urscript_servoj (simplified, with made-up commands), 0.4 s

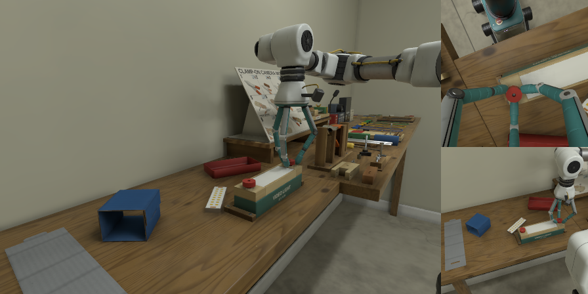R joints 98 35 -83 119 -83 97 -136, 380 -46 71, 0 0 -100, 76 65 0, 23, tips 0 -19 199, 15 9 199, -15 8 199. Torso joints 290. Camera 90 526 256, 67 -71 -22, -73 -68 -3
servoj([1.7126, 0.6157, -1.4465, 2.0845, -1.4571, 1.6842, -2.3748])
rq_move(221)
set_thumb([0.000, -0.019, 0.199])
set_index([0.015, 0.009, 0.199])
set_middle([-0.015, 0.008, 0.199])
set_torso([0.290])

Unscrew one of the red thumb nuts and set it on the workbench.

servoj([1.7157, 0.6199, -1.4493, 2.0837, -1.4546, 1.6800, -2.1940])
rq_move(210)
set_thumb([0.000, -0.023, 0.199])
set_index([0.019, 0.011, 0.198])
set_middle([-0.019, 0.011, 0.199])
